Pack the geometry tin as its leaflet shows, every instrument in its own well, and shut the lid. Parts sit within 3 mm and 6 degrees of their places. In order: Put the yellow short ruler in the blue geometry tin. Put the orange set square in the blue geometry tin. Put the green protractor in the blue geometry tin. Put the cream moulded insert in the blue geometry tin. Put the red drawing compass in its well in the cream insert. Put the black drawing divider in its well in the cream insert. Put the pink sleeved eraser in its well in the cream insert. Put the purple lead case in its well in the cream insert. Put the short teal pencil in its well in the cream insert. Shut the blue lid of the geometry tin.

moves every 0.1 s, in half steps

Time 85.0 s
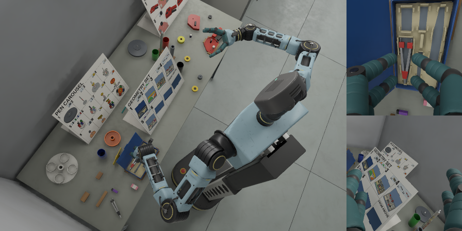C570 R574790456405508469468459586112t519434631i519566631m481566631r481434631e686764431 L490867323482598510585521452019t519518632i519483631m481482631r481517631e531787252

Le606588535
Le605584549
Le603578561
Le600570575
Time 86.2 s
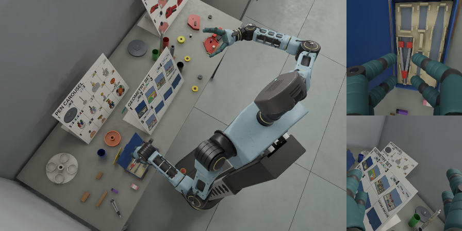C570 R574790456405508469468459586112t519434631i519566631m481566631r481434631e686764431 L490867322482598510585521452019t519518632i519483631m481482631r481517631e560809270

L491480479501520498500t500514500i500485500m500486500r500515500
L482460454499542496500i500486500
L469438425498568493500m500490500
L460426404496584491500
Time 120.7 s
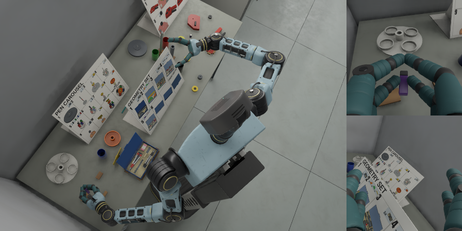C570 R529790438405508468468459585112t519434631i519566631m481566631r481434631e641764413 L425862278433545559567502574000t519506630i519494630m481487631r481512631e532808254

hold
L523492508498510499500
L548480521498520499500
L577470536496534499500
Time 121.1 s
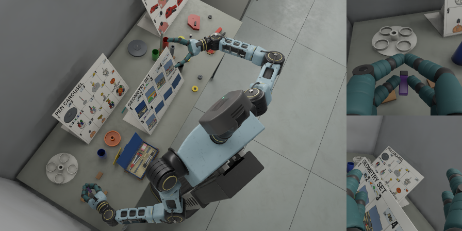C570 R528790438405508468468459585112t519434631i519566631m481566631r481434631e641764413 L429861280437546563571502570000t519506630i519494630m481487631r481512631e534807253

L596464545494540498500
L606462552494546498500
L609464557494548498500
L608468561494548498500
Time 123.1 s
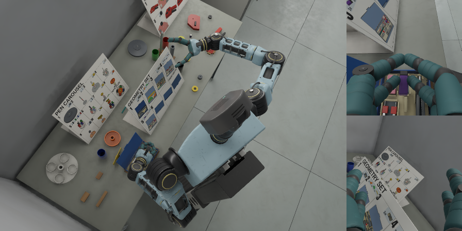C570 R529790438405508468468459585112t519434631i519566631m481566631r481434631e641764413 L504866336529564571588511454000t519506630i519494630m481487631r481512631e541802249

hold
hold
hold
hold
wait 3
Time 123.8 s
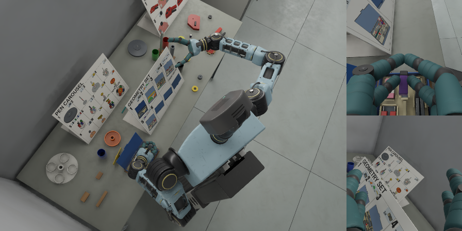C570 R529790438405508468468459585112t519434631i519566631m481566631r481434631e641764413 L505867337531564570587511452000t519506630i519494630m481487631r481512631e540803250

L499500496
hold
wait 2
L498520499501498498500
L496538501
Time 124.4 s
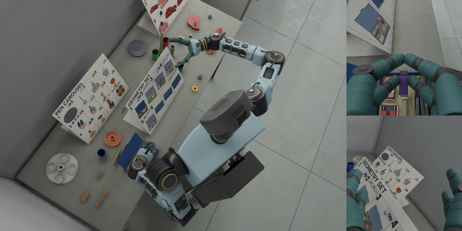C570 R529790438405508468468459585112t519434631i519566631m481566631r481434631e641764413 L505867337531564570587511452000t519506630i519494630m481487631r481512631e540803250

L496550501
L498546499
L499536498
L499526498
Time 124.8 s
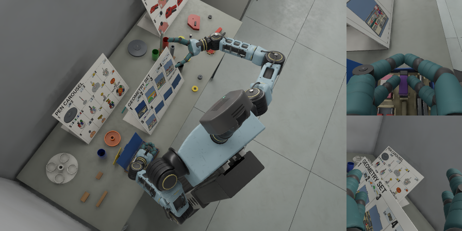C570 R529790438405508468468459585112t519434631i519566631m481566631r481434631e641764413 L504875337531563571587510452000t519506630i519494630m481487631r481512631e538805253

hold
L501506496
hold
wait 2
Lt500497499
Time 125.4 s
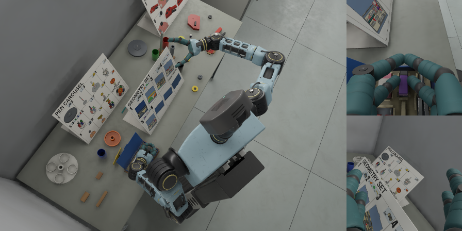C570 R529790438405508468468459585112t519434631i519566631m481566631r481434631e641764413 L504877337531564571587510452000t519506630i519494630m481487631r481512631e537806253

Lt500500499i500502499m500506498r500494498
Lt500506500i500495500m500501499r500500499
Lt500509501i500490501m500497500r500504500
Lt500508501m500497500r500504500
Lm500497500r500504500
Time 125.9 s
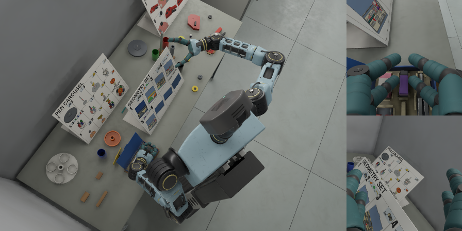C570 R529790438405508468468459585112t519434631i519566631m481566631r481434631e641764413 L504877337531564571587510452012t519514631i519486631m481485631r481515631e537806253

L501498498m500499500r500502500
L501490498
L501480496
L504462495
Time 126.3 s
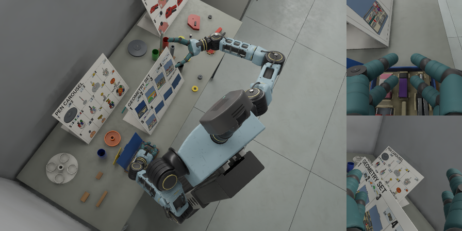C570 R529790438405508468468459585112t519434631i519566631m481566631r481434631e641764413 L504876337531564571587510453016t519516631i519484631m481484631r481517631e538805253

L506446493
L508442494
L510448494
L507466496
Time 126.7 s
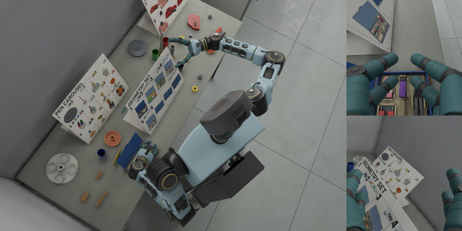C570 R529790438405508468468459585112t519434631i519566631m481566631r481434631e641764413 L505867337531564570587510453016t519516631i519484631m481484631r481517631e540803250

hold
L501494496
hold
hold
hold
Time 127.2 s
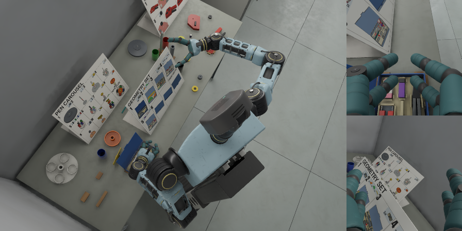C570 R529790438405508468468459585112t519434631i519566631m481566631r481434631e641764413 L506865336531564571587510452016t519516631i519484631m481484631r481517631e541802249

B502496500
B508486501
B515475503
B517471503
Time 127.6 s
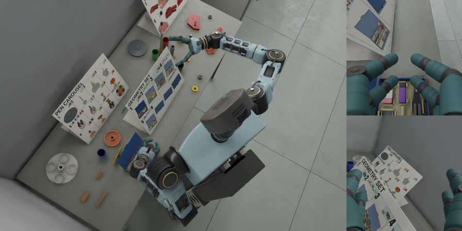C570 R530789441406509468468459585112t519434631i519566631m481566631r481434631e643764419 L507865340531563571588511453016t519516631i519484631m481484631r481517631e543802254

B514476502
hold
hold
hold
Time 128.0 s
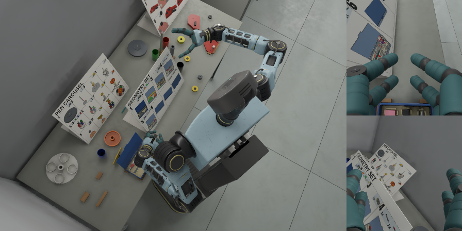C570 R534792453406507468467460586112t519434631i519566631m481566631r481434631e645764426 L511865351530565570588510453016t519516631i519484631m481484631r481517631e546802261

hold
hold
hold
hold
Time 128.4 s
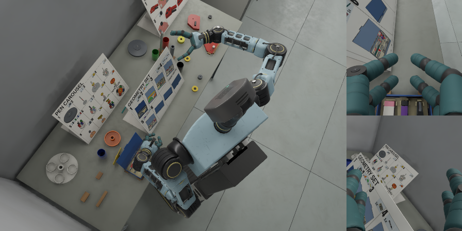C570 R532790448406508468467459585112t519434631i519566631m481566631r481434631e645764426 L510865347530563571588510453016t519516631i519484631m481484631r481517631e546802261

hold
hold
hold
L487472501502500499500t500502500i500498500m500498500r500501500
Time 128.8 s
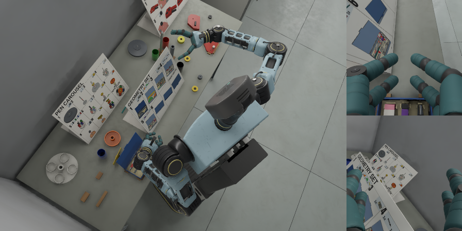C570 R532790449406508468467459585112t519434631i519566631m481566631r481434631e645764426 L510865348530564571588510453016t519516631i519484631m481484631r481517631e546802261

L475444514503500497500
L456412525504500495500r500501500
L443398528504500493500
L426394529506500493500
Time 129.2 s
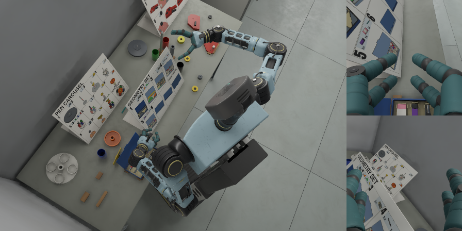C570 R533790450406508468467459585112t519434631i519566631m481566631r481434631e645764426 L504853351532562572588509453020t519518631i519482631m481482631r481518631e542804261

L410400527506500493500
R499498496 L394424525506500493500e410540540
L380450521504498495500
L373490517502498494500
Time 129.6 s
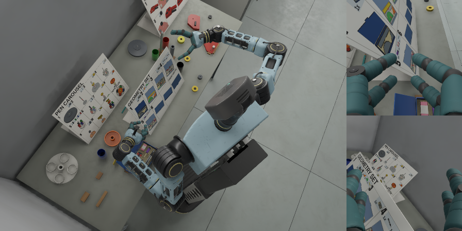C570 R532790449406508468467459585112t519434631i519566631m481566631r481434631e645764426 L488840356534559573588507454020t519518631i519482631m481482631r481518631e528810266

L372522515499498498500
L380550523496498499500
L392566537494498500500
L416570564489498501500
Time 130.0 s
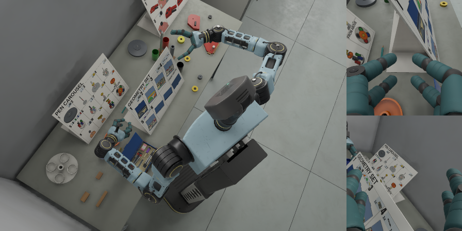C570 R532790449406508468467459585112t519434631i519566631m481566631r481434631e645764426 L468846360535559573589504454020t519518631i519482631m481482631r481518631e511813275

L440570589487498503500
L468562609486498505500
L490554622486498505500
L507544626486498506500
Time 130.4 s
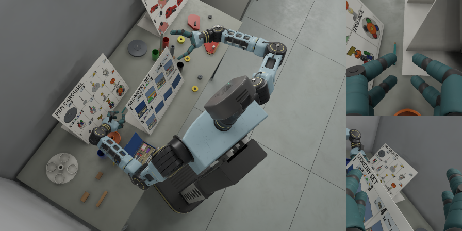C570 R532790449406508468467459585112t519434631i519566631m481566631r481434631e645764426 L460857376535564569589501454020t519518631i519482631m481482631r481518631e499813290

L518538625486498506500
L521528605488498507500
L522520581490498506500
L516510548
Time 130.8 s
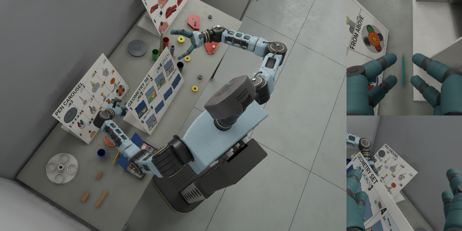C570 R532790450406508468467459585112t519434631i519566631m481566631r481434631e645764426 L462862395533569564589500454020t519518631i519482631m481482631r481518631e496810304

hold
hold
hold
hold
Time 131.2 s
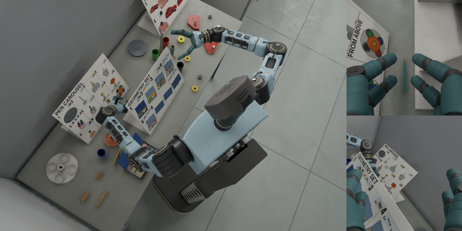C570 R532790449406508468467459585112t519434631i519566631m481566631r481434631e645764426 L463863398532571563589500455020t519518631i519482631m481482631r481518631e496810307

hold
L503524503500498500500t500495500i500505500m500505500r500494500
L506548508
L508572510t500495500i500505500m500505500r500494500
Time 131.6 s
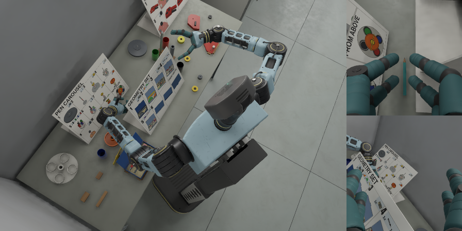C570 R532790449406508468467459585112t519434631i519566631m481566631r481434631e645764426 L464867399532570563589500455012t519514631i519486631m481485631r481513631e496810308

L508578510500498500500t500495500i500505500m500506500r500494500
L505570505t500495500i500505500m500505500r500494500
L504554501t500495500i500505500m500506500r500494500
L501536496t500495500i500505500m500506500r500495500
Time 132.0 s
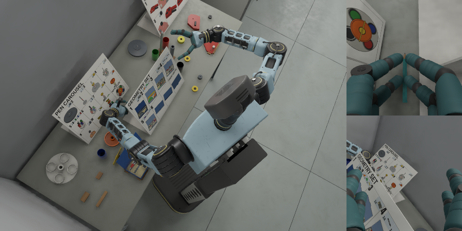C570 R532790450406508468467459585112t519434631i519566631m481566631r481434631e645764426 L464879400532570564590500456000t519508631i519491631m481491631r481507631e495807314

L501524496t500495500i500505500m500505500
Lt500497499i500505498m500505498r500494498
L499504496t500496498i500507497m500507497r500492497
L496502484498500501500
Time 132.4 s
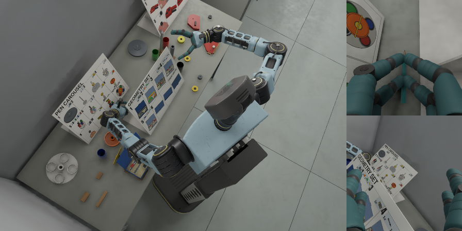C570 R533790449406508468467459585112t519434631i519566631m481566631r481434631e645764426 L464881400531570564590500456000t519506631i519493631m481494631r481505631e494807315

L489502470493498502500
L484502460491498504500t500497499
L482502454491498504500
L482502452491498504500
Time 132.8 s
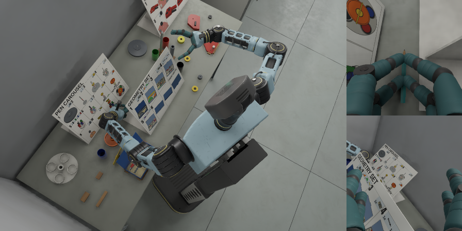C570 R533790450406508468467459585112t519434631i519566631m481566631r481434631e645764426 L462881394529574561590500457000t519506631i519493631m481494631r481505632e494808311

L482502452493498504500
L482502454491498504500
L482502454491498504500
L482502454491498504500
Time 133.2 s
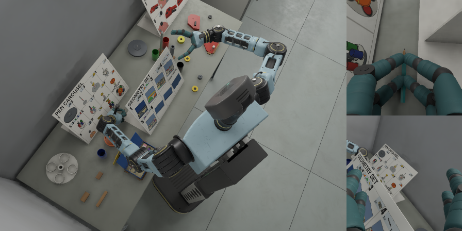C570 R533790450406508468467459585112t519434631i519566631m481566631r481434631e645764426 L459881387527577557591500458000t519506631i519493631m481494631r481505632e495810306

L482504452491500504500
L482504452491500504500
L482504452491500504500
L482502454491498504500
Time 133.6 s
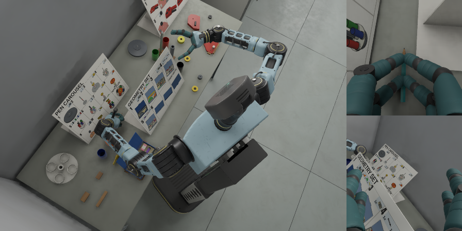C570 R533790450406508468467459585112t519434631i519566631m481566631r481434631e645764426 L456881380524581553591500458000t519506631i519493631m481494631r481504631e494810301

L484502458493498504500
L489502470
L493502481
L498494491498500499500
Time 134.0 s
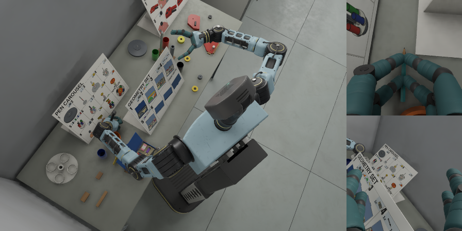C570 R532790449406508468467459585112t519434631i519566631m481566631r481434631e645764426 L454881376523583552591501459000t519506631i519493631m481494631r481504632e495811298

L500482494
L500464494494500500500
L500450494491500504500
L498454493488500507500
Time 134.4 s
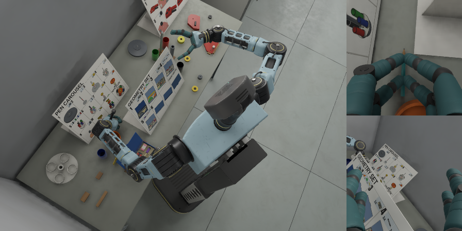C570 R532790450406508468467459585112t519434631i519566631m481566631r481434631e645764426 L454876375522585549591500459000t519506631i519493631m481493632r481505632e495811296

L498468491488500507500r500494497
L498484493491500504500
hold
hold
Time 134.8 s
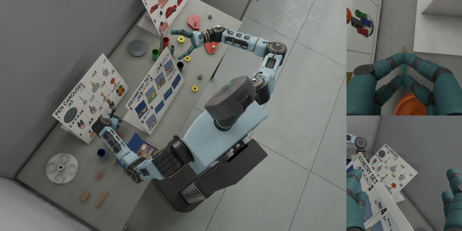C570 R532790449406508468467459585112t519434631i519566631m481566631r481434631e645764426 L453873374520588544591500459000t519506631i519493631m481493632r481505632e494811295

L501500498
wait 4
L502500499
hold
hold
hold
Li500505498r500494497
Lt500506502i500496501m500497501r500503501
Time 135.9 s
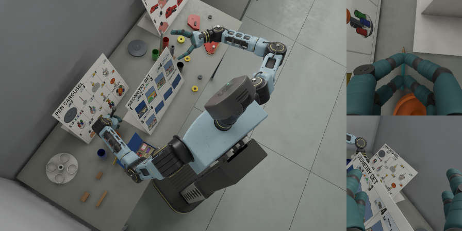C570 R532790449406508468467459585112t519434631i519566631m481566631r481434631e645764426 L454873374520588544591500459000t519506631i519493631m481493632r481505632e494811295

Lt500523505i500476505m500477505r500524505
Lt500541505i500462505m500456504r500539505
Lt500544500i500455501m500450499r500549499
Li500461495m500462495r500539495
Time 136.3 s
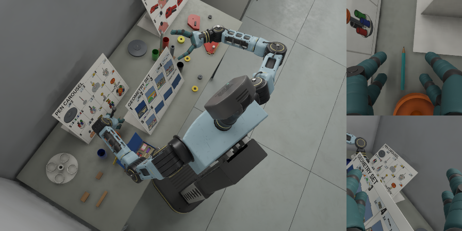C570 R532790450406508468467459585112t519434631i519566631m481566631r481434631e645764426 L454873374520588544591500459068t519544637i519460637m481457637r481540637e494811295

Lt500522494i500474494m500477494r500526494
Lt500512496
hold
L501500498498500501500t500496499i500505499m500505499r500496499
